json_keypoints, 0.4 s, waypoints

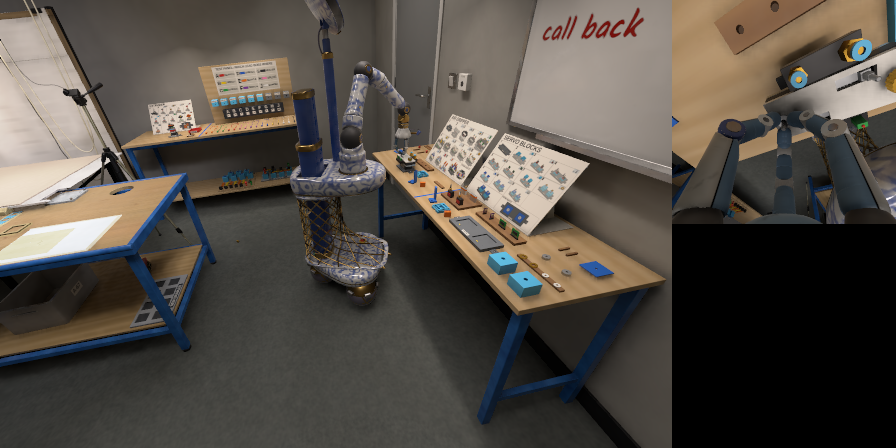R 314 324 804, 0 2 -100, -56 -83 -1, 10, tips 0 -13 147, 12 6 146, -11 7 147. Base. Camera 325 -1431 1392, -23 82 -53, 97 21 -9
{"arm": {"points": [314.0, 321.8, 923.6, 322.1, 336.1, 803.8, 305.4, 311.3, 803.5], "thumb": [0.0, -12.8, 146.7], "index": [11.8, 6.2, 146.4], "middle": [-10.8, 6.7, 146.5]}, "base": [0.0, 0.0, 0.000]}

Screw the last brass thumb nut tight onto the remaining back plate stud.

{"arm": {"points": [314.1, 321.9, 922.3, 323.1, 336.5, 802.5, 304.8, 310.9, 802.1], "thumb": [0.0, -13.0, 146.3], "index": [11.7, 8.2, 147.4], "middle": [-11.2, 6.9, 146.1]}}
